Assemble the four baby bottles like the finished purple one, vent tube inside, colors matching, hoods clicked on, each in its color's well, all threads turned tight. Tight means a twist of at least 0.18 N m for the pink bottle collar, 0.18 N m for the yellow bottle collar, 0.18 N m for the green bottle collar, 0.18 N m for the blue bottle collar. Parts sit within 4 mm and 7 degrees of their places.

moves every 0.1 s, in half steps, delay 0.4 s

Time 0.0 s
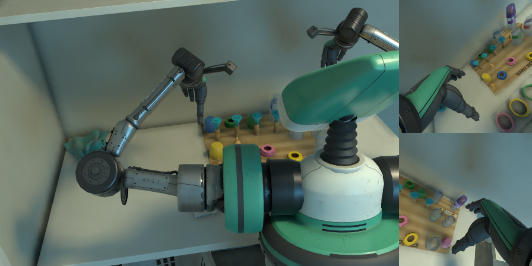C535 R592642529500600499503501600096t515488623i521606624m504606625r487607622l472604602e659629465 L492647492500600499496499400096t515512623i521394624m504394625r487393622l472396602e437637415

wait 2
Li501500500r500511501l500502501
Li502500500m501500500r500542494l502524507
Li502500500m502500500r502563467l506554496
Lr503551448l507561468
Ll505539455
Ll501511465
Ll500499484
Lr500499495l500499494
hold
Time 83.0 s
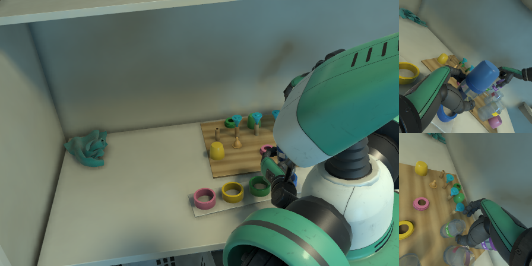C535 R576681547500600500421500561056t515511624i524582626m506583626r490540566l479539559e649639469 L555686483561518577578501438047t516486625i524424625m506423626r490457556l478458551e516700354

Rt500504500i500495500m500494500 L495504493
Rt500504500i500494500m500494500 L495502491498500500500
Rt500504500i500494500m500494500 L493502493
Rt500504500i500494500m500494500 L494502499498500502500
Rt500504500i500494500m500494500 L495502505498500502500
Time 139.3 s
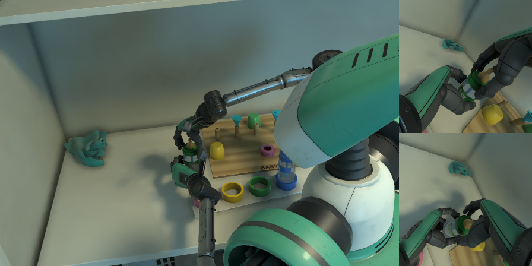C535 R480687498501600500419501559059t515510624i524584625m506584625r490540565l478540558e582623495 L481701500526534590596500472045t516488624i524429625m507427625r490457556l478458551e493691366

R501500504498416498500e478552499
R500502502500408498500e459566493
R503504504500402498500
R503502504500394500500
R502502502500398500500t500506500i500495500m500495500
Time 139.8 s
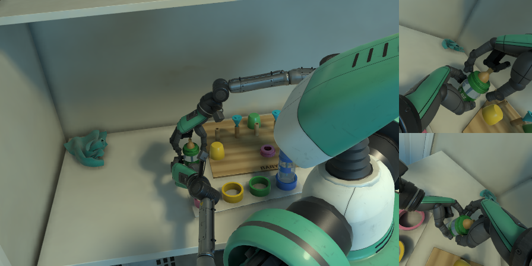C535 R481687498500600500401500484059t515510624i524584625m506584625r490540566l479539559e587626496 L481701500526534590596500472045t516488624i524429625m507427625r490457556l478458551e493691366

R500502500500416500500
R500500502500444498500i500495500m500495500
R500500502502474498500t500499500i500495500m500495500
Ri500495500m500495500
Ri500495500m500501500
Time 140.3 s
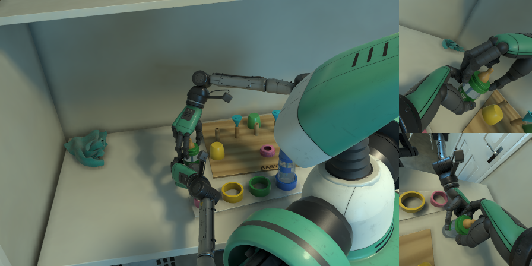C535 R482687499500600499451499413054t515512624i524582625m506581625r490540566l479539559e569637491 L481701500526534590596500472045t516488624i524429625m507427625r490457556l478458551e493691366

R498500502502506500500i500495500
R498500502500520500500t499504500i500499500m500498500
R499502504500542500500t500513499i499495499m500493499r500500498l500500498e549498522
R498502502500566500500t501521497i499492498m500489498r500500497
R498502500500586500500t502522496i499489498m500489497l501500497
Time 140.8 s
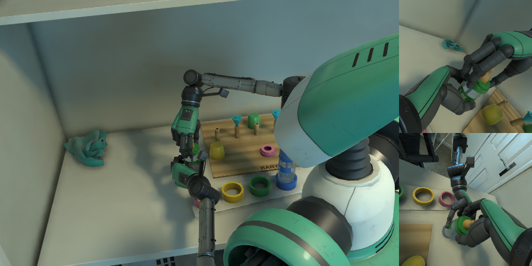C535 R482687498500600500466500406050t516511624i524575626m506578625r490540566l479539559e560636488 L481701500526534590596500472045t516488624i524429625m507427625r490457556l478458551e493691366

R498500500500600502500t502522496i499487498m500487497r500500497e594488526
R496500503500602502500r500500497l501501497
R496500501500596502500r500500497
R496500501500590502500r500500497l500500498
R496500503500586502500t503522496r500500497l500500498
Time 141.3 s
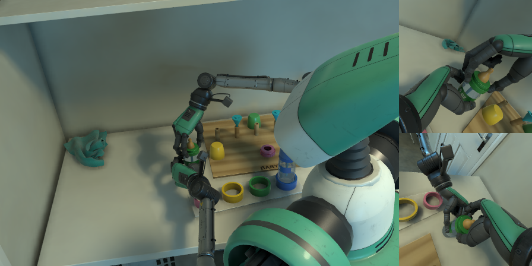C535 R481687498501600500422501437045t515515624i524574625m506577625r490540564l479539557e575636493 L481701500526534590596500472045t516488624i524429625m507427625r490457556l478458551e493691366

R496500503500586502500
R496500503500588502500
R496500503500598500500r500501498l500501498
R497500504500608500500e443494493
R497500504502612500500
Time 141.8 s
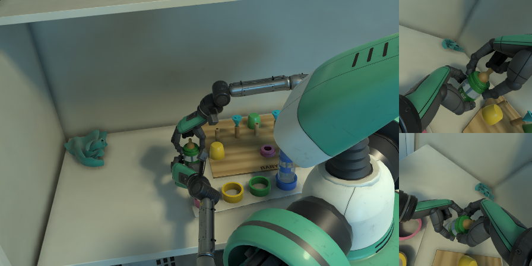C535 R480687498500600499401500517045t515515624i525574626m507576625r490540559l479540553e589631496 L481701500527534590596500472045t516488624i524429625m507427625r490457556l478458551e493691366

R497498506502612500500t504522496i498488497r499501499l500501499
R499498506502612500500e403502470
R499498504502614500500
R501498504502614498500r500502499
R501498504500608498500e411510451
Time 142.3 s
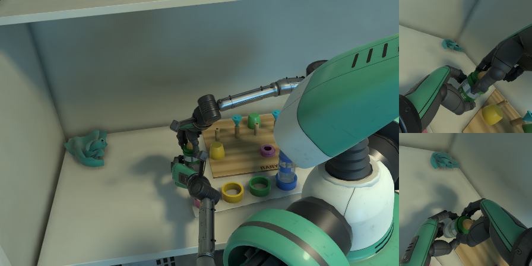C535 R480688499499600499455501589045t515515624i525574626m507576626r490541557l479541551e578630494 L482701500527534590596500472045t516488624i524429625m507427625r490457556l478458551e493691366

R500498502500590498500e429490455
R502498500502566498500e447478463
R502498500502536500500t510522496i498491498m498487496
R502498500500514500500
Rt514522496m498486496
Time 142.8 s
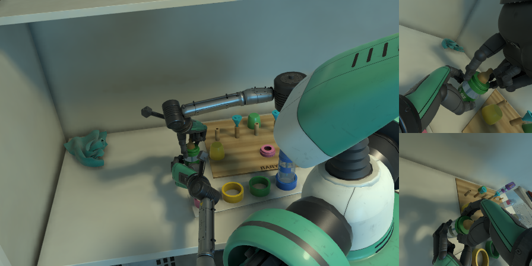C535 R480688500499600499550501586044t512515624i525572625m507576626r490543556l478542550e554632485 L482701500527533590596500471045t515488624i525429625m507427625r490457556l478458551e493691366

hold
Rt510516498i498494499m498490497
Rt502505500i499498500m499497500e498492498
R500498502t499499500i500501500m500501500 Lt502453485i497521494
Rt499499500i500501500m500501500
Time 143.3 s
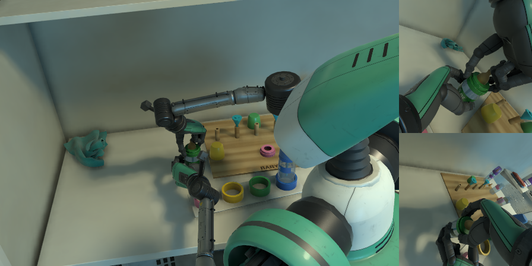C535 R480688500499600500568500573044t511515624i525571625m508577626r490543556l478542550e548630480 L482701500528533590596500470045t514488624i525429625m507427625r490457556l478458551e492691366

Rt499499500i500502500m500502500
Rt499499500i500502500m500503500
Rt500495500i500508500m500506500r500499502l500499501
Rt503495500i499511500r500498504l500499503
R498492500t504498500i499507500m499502500r500499503l500499503e500486498
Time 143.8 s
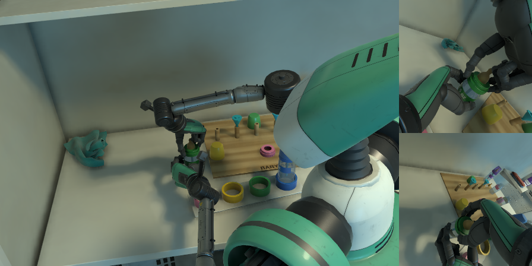C535 R480687500499600500569500573049t510512624i525574625m507579626r490543556l478542550e547628480 L482701500527533590596500471045t515488624i525429625m507427625r490457556l478458551e493691366

R498470500t503498500i499505500m499503499r500499506l501499505e502466498
R500448502t502499500r500499505e504448497
R505440505r500500504l500500502e506444497
R515444518500498500500t501500500r500500502l500500502e517446504
R534456542500494500500r500500502e537456519
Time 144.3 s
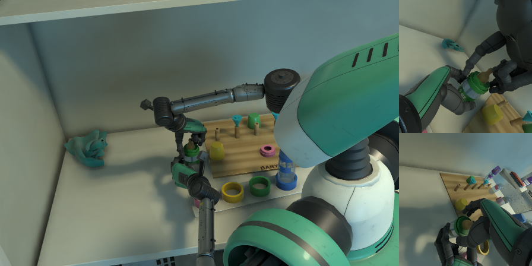C535 R480686500499600500569500573061t513508624i524584625m507584626r490542559l478540553e547627480 L481701500527534590596500472045t516488624i525429625m507427625r490457556l478458551e493691366

R553470564500492498500
R565484578498492498500l500500502
R572494585498490500500
R572502585500490500500
R572508585502490500500l501499501e572500529
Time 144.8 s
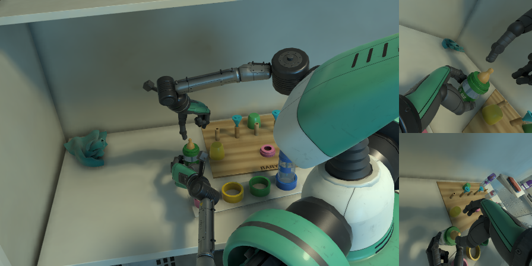C535 R485672506499600501567500575064t514507624i524586625m506587625r490541565l478540558e552614481 L481701500527533590596500472045t516488624i525429625m507427625r490457556l478458551e493691366

R572514585500490500500e568496523
R572518583500490498500
R570520584500490500500
R570528584500492500500r500500501
R570530584502492500500
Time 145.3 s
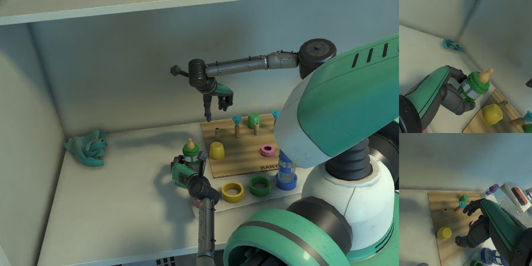C535 R505672528499600500560500580064t514507624i524586625m506587625r490541565l479539560e571613491 L481701500527533590596500472045t516488624i525429625m507427625r490457556l478458551e493691366

R569534582502490500500
R567542578500490500500
R562550574500492500500
R553560566502494500500
R541562551502494500500
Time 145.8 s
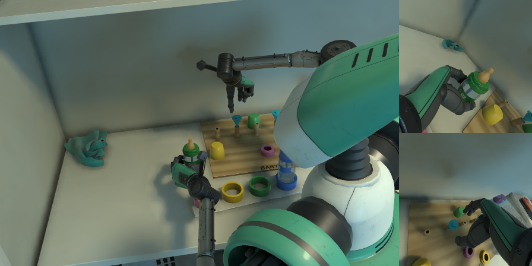C535 R523678550499600500552500585064t514507624i524586625m506587625r490541566l479539560e587616495 L481701500527534590596500472045t516488624i525429625m507427625r490457556l478458551e493691366

R524556531
R510540515
R501520504
Re500494498
hold
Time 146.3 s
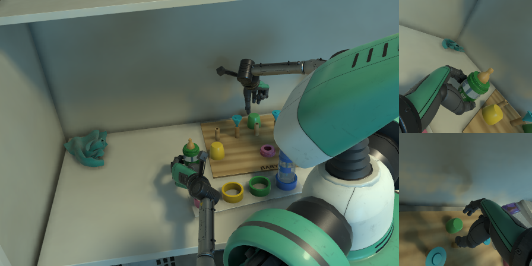C535 R538693567500600500546500589064t515507624i524586625m506587625r490541566l479539560e595624496 L481701500527534590596500472045t516488624i525429625m507427625r490457556l478458551e493691366

hold
hold
R499510504
R499522508500500498500
R499534506
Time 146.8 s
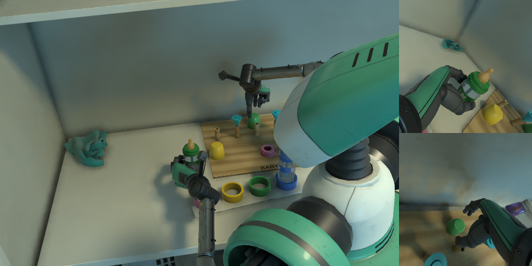C535 R539696568499600500546500589064t515507624i524586625m506587625r490541566l479539560e594625496 L481701500527534590596500472045t516488624i525429625m507427625r490457556l478458551e493691366

R498542502t500503500i500497500m500497500
R498544500t500505500i500495500m500495500 Lt501453485i496522493m499522492
R500538502t500505500
R500524502t500505500i500495500m500495500
Rt500504500i500495500m500495500
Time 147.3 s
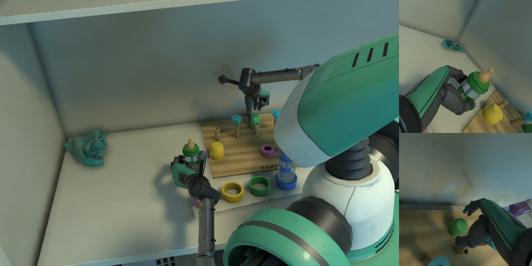C535 R539701569500600500546500589064t515507624i524586625m506587625r490541566l479539560e592627496 L481701500527534590596500472045t516488624i525429625m507427625r490457556l478458551e493691366

Rt500504500i500495500m500495500
Rt500504500i500495500m500495500
Rt500504500i500495500m500495500
Rt500499500i500494500m500499500
Rt501507499i499497499m500498499r500500499l500500499
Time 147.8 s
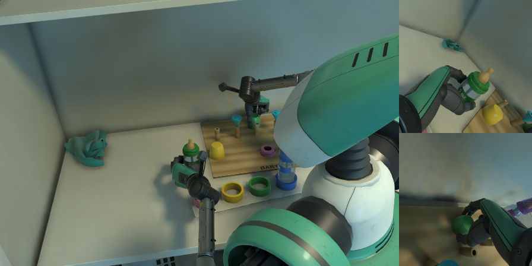C535 R539708569500600500546500589049t515514624i524578626m506579625r490541566l479539560e590630496 L481701500527534590596500472045t516488624i524429625m508427625r490457556l478458551e493691366

Rt501516497i499494498m500495498r500500497l500500497
R498496500t502524495i499492498m500491497l501500497
R498478500t502521496i499490498m500491498r500500497
R496454499498498500500t502521496i499488498m500489498r500500497l501501497
R491430491498492500500e522466499
R483412480500488500500r500500497l500500498e528458498
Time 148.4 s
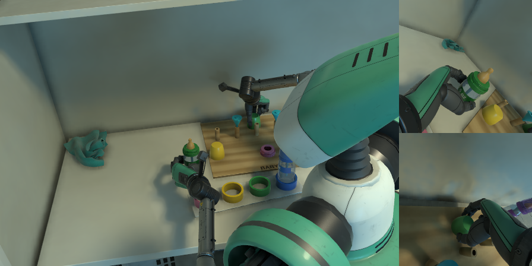C535 R539708569500600500546500589043t515517624i524574625m506575625r490541565l479539559e590630496 L481701500526534590596500472045t516488624i524429625m508427625r490457556l478458551e493691366

R471408465500480500500r500500497l500500498e528462498
R462416455500472498500e528468496
R455428448500466500500i499490498r500501497l500501498
R450442440498464500500
R447452438498464500500
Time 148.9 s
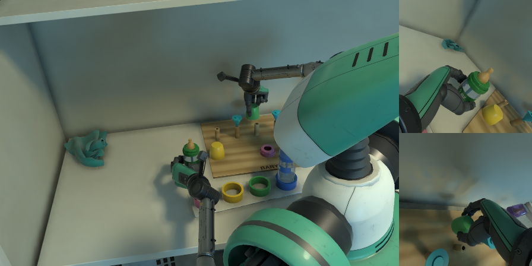C535 R537694566500600500542500591039t515519624i524572625m507574625r490540561l479540555e595624496 L481701500526534590596500472045t516488624i524429625m508427625r490457556l478458551e493691366

R447460438500464500500r499501499l500501499
R450468440500464500500
R448474440498462500500e499482496
R448478440498462498500r500501499l500501499e494486499
R447480438500464500500e496492499
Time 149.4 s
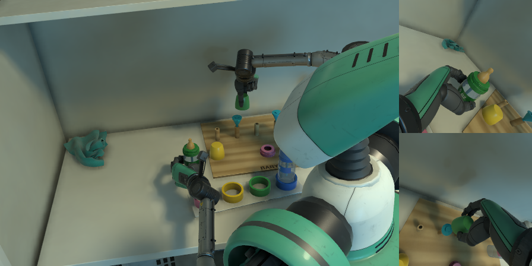C535 R525675552500600500513500599039t515519624i524572625m507573625r490541557l479540552e601617495 L481701500526534590596500472045t516488624i524429625m508427625r490457556l478458551e493691366

R449484438500464500500e492492499
R450488440498462500500e490492499
R448488440498462500500
R448492440500464500500
R447494438500464500500
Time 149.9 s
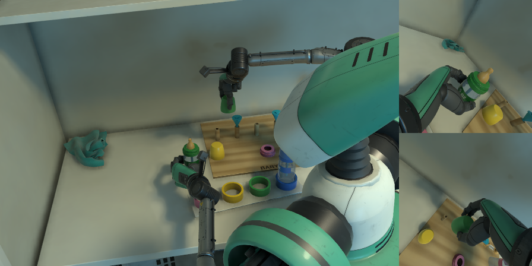C535 R511668535500600501479499598039t515519624i524572625m507573625r490542556l478542551e601614494 L481701500526534590596500472045t516488624i523429625m508427625r490457556l478458551e493691366

R447496438500462500500
R449498438498462500500e478492499
R450502440498464500500e471490498
R450502444500466500500
R455508448500468500500
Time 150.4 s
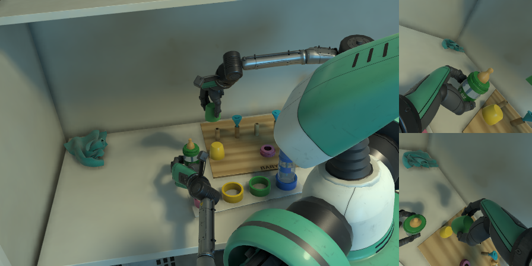C535 R498665518500600501447500585039t515519624i524572625m507573625r490543556l478542551e597613494 L481701500526534590596500472045t516488624i523429625m508427625r490457556l478458551e493691366

R464510460498474502500
R476514473498482500500
R488508487500492500500
hold
hold
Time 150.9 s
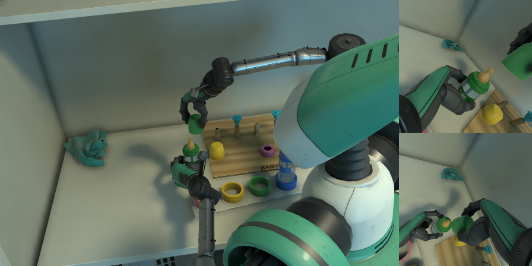C535 R485665502501600501422500563039t515519624i524572625m507573625r490543556l478542551e589612494 L481701500526534590596500472045t516488624i523429625m508427625r490457556l478458551e493691366

hold
hold
R498514500506500501500
R497524494515500504500
R497532490519500504500
R497532490519500506500
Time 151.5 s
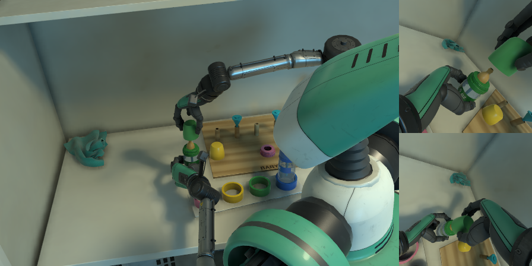C535 R482667498500600500417500556039t515519624i524572625m507573625r490543556l478542551e587612494 L481701500526534590596500472045t516488624i523429625m508427625r490457556l478458551e493691366

R497530492517500504500e490502499
R497526494514498502500e490500499
R497520496
R498518502502500502500
R497510508
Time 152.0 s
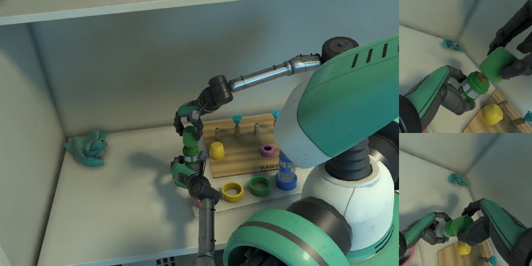C535 R481673497497599513418491556040t515519624i524573625m507574625r490543556l478542551e587614494 L481701500526534590596500472045t516488624i523429625m508427625r490457556l478458551e493691366

R497504510
R497500510496500499500
R497502508492500499500
R497502510488500498500
R498504512483500496500
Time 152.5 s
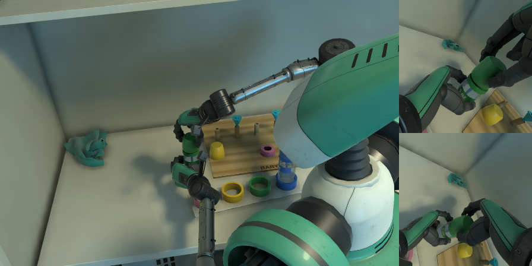C535 R481678497496598519418486555041t515517624i525573625m507574625r490543556l478542551e585615494 L481701500526534590596500472045t516488624i523429625m508427625r490457556l478458551e493691366

R497504510481500496500
R497504508482500498500
R499504504488500500500
R500506498494500499500t500522495i498490498
hold
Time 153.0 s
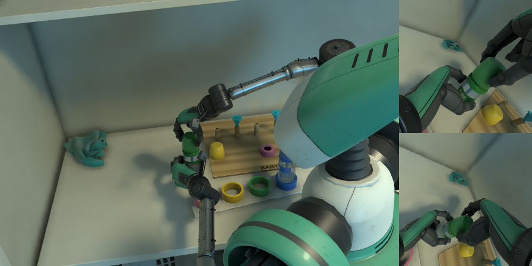C535 R481678499498599510417492556042t516517624i525573625m506574625r490543556l478542551e585615494 L481701500526534590596500472045t516488624i523429625m508427625r490457556l478458551e493691366

hold
hold
R500508500t503535490i498483496m499484494l500500501
R498516500t505548481i497476493m499477490
R498520502t506549480m499476490 Lt500453485i498521493m498523492
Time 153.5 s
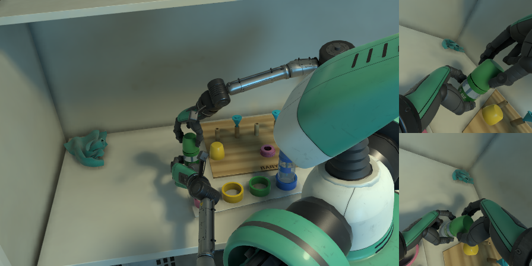C535 R481679499499600501417499556042t515517624i524573625m506574625r490543556l478542551e586616494 L481701500526534590596500472045t516488624i523429625m508427625r490457556l478458551e493691366

R500526502t507550479i497474492m500475490l501500500
R500534502
R500540502m500476491e496506501
R500540502
hold
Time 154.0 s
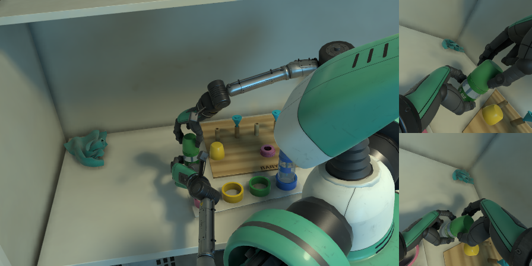C535 R480680499498600501417498556040t513518624i524572625m505574625r490543556l478542552e585617495 L481701500526534590596500472045t516488624i524429625m508427625r490457556l478458551e493691366

hold
R500526502
R500514502
R500506502
R500496502
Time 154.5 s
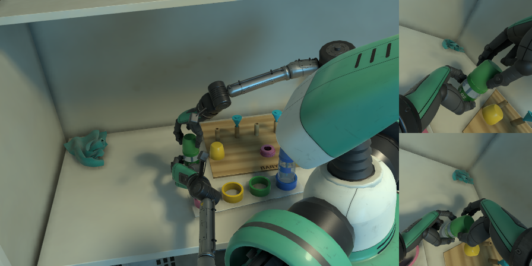C535 R480680499498600501417497556040t513518624i525572625m505574625r490543556l478542551e585616494 L482701500526534590596500472045t516487624i524428625m507427626r490457556l478458551e493691366

R500496502
hold
hold
hold
hold
